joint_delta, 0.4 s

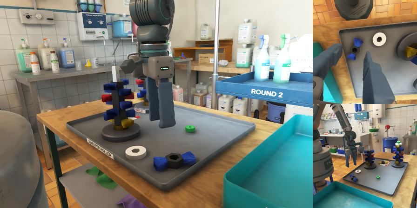R joints 12 35 124 1 21 32, 465 -88 129, 1 1 -100, 71 71 1, 58. Torso joints 275. Camera 15 -298 303, 87 41 -28, 41 -91 -4

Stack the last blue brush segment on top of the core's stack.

R544545473492479540500
